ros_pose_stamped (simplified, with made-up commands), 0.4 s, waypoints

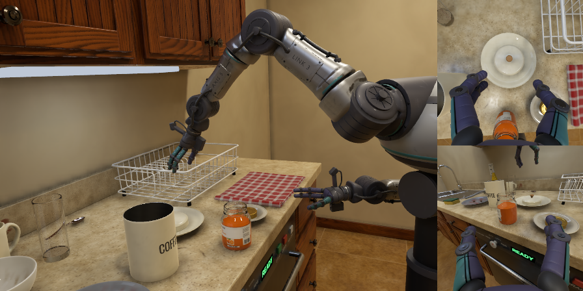R 218 182 95, 21 97 -6, 98 -21 0, 83, tips 0 -50 96, 8 49 97, -8 49 97. L 361 453 189, 37 30 -88, 62 -79 0, 58, tips 0 35 96, 8 -34 97, -8 -33 97. Camera -458 601 408, 94 -29 -21, -30 -95 -6
right_pose: {position: {x: 0.2184, y: 0.1815, z: 0.0953}, orientation: {x: -0.569, y: -0.457, z: -0.533, w: 0.429}}
right_gripper: {position: 0.0832}
right_thumb: {thumb_x: 0.0000, thumb_y: -0.0504, thumb_z: 0.0959}
right_index: {index_x: 0.0076, index_y: 0.0490, index_z: 0.0965}
right_middle: {middle_x: -0.0076, middle_y: 0.0492, middle_z: 0.0968}
left_pose: {position: {x: 0.3612, y: 0.4534, z: 0.1895}, orientation: {x: -0.916, y: -0.317, z: -0.233, w: 0.083}}
left_gripper: {position: 0.0577}
left_thumb: {thumb_x: 0.0000, thumb_y: 0.0355, thumb_z: 0.0962}
left_index: {index_x: 0.0076, index_y: -0.0336, index_z: 0.0969}
left_middle: {middle_x: -0.0076, middle_y: -0.0335, middle_z: 0.0970}

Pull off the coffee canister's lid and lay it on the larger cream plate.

right_pose: {position: {x: 0.2186, y: 0.1816, z: 0.0952}, orientation: {x: -0.569, y: -0.457, z: -0.533, w: 0.429}}
right_thumb: {thumb_x: 0.0000, thumb_y: -0.0505, thumb_z: 0.0958}
right_index: {index_x: 0.0076, index_y: 0.0495, index_z: 0.0966}
right_middle: {middle_x: -0.0076, middle_y: 0.0491, middle_z: 0.0969}
left_pose: {position: {x: 0.3568, y: 0.4502, z: 0.1992}, orientation: {x: -0.916, y: -0.317, z: -0.232, w: 0.082}}
left_gripper: {position: 0.0620}
left_thumb: {thumb_x: 0.0000, thumb_y: 0.0368, thumb_z: 0.0960}
left_index: {index_x: 0.0076, index_y: -0.0353, index_z: 0.0967}
left_middle: {middle_x: -0.0076, middle_y: -0.0361, middle_z: 0.0968}
